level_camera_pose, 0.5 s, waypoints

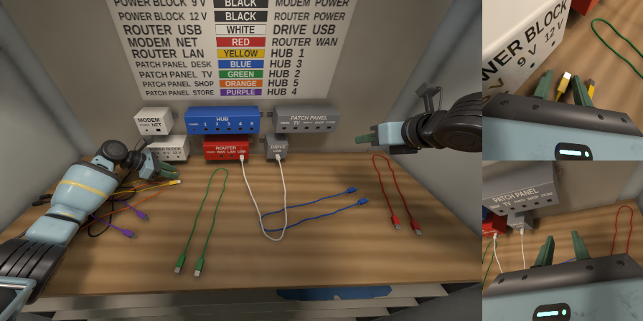R 350 262 404, -7 64 76, 100 1 9, 34. L -265 470 489, 64 69 33, 47 -1 -88, 38. Base. Head 0 40. Camera 485, 0 64 77, 100 0 0
R588566351493564576600501509034 L434617372564569533547499412038 B500500500 E500500

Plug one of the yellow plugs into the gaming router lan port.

L433619372564570532546498411039 E500498
